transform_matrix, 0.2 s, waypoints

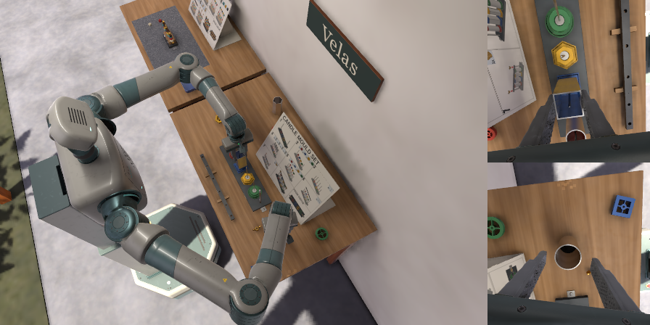R 538 -384 982, 0 0 -100, -96 27 0, 78. L 552 9 982, 0 -1 -100, -100 1 0, 41. Base. Camera 324 -675 2335, 15 43 -89, 90 -44 -6
right matrix: -0.265 -0.964 -0.001 0.538 -0.964 0.265 0.001 -0.384 0.000 0.001 -1.000 0.982; gripper: 0.078
left matrix: -0.007 -1.000 -0.005 0.552 -1.000 0.007 -0.008 0.009 0.008 0.005 -1.000 0.982; gripper: 0.041
base: 0.000 0.000 0.000

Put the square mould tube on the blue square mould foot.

right matrix: -0.265 -0.964 -0.001 0.538 -0.964 0.265 0.000 -0.384 0.000 0.001 -1.000 0.982
left matrix: -0.008 -1.000 -0.004 0.551 -1.000 0.008 -0.008 0.010 0.008 0.004 -1.000 0.980; gripper: 0.031
